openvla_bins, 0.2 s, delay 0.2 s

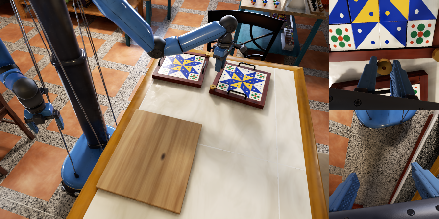R -487 76 966, 0 67 74, 98 -15 14, 94. L 270 -207 1127, 1 67 74, -61 59 -53, 27. Base. Camera 1793, 1 -67 -74

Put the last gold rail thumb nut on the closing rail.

128 128 128 128 128 128 255 142 109 148 129 111 109 47 128 128 128
